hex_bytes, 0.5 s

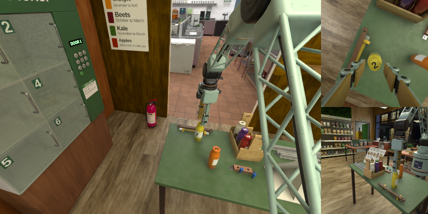R 278 618 741, 0 100 0, 8 0 -100, 58. Base. Camera 814, 0 57 82, 100 0 0

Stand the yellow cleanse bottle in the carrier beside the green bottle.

7FE80C92F800800800AB1800800800
